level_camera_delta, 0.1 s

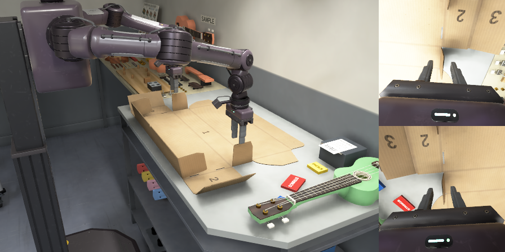R 164 559 1119, 0 100 0, -40 0 91, 40. L -90 560 1696, 0 100 0, -40 0 92, 40. Base. Camera 683, -1 41 91, 100 2 0

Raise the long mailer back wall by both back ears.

R499502500 L499501499500500500500 B500500500
